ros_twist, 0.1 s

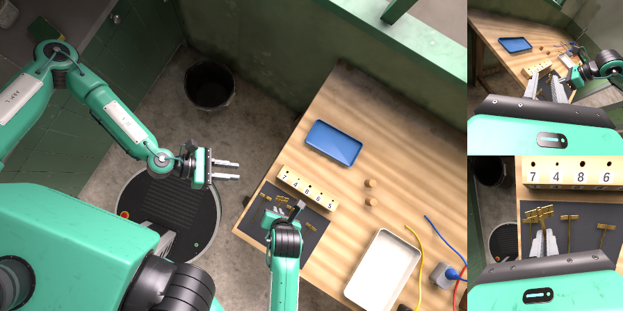R 272 -431 69, 27 6 -96, 3 -100 -5, 7. L 339 -252 198, 26 -92 -30, -83 -37 41, 26. Camera 324 -252 1017, 7 2 -100, 37 -93 0

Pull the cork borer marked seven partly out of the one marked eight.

right_twist: {linear: {x: 0.040, y: 0.004, z: 0.029}, angular: {x: -0.01, y: -0.65, z: 0.22}}
right_gripper: {position: 0.000}
left_twist: {linear: {x: 0.030, y: -0.200, z: -0.047}, angular: {x: 0.05, y: 0.50, z: -0.12}}
left_gripper: {position: 0.026}
